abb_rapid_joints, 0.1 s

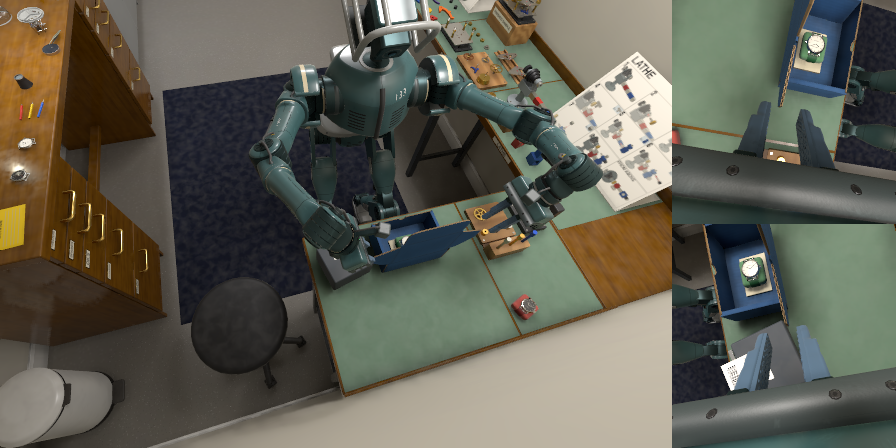R joints 105 23 -73 45 -67 103 -63, 584 -145 201, -3 51 -86, 100 8 1, 28. L joints 102 36 -71 63 -68 100 -48, 554 183 197, 4 -49 -87, -100 -9 1, 28. Torso joints 251. Base. Camera 834 -306 897, -43 13 -89, 18 98 6
T_ROB_R: MoveAbsJ [104.6,23.3,-73.3,44.7,-66.8,103.0,-63.0], vmax, fine, tool0;
T_ROB_R: g_MoveTo 27.9;
T_ROB_L: MoveAbsJ [102.5,35.7,-70.7,63.3,-67.9,100.2,-47.9], vmax, fine, tool0;
T_ROB_L: g_MoveTo 28.4;
Set_torso [251.1];
Set_base [0.0,0.0,0.0];

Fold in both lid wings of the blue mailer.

T_ROB_R: MoveAbsJ [103.2,23.2,-73.4,46.3,-67.0,101.4,-62.7], vmax, fine, tool0;
T_ROB_L: MoveAbsJ [101.2,35.6,-71.0,64.3,-68.3,98.6,-47.3], vmax, fine, tool0;
Set_base [0.1,0.2,0.0];
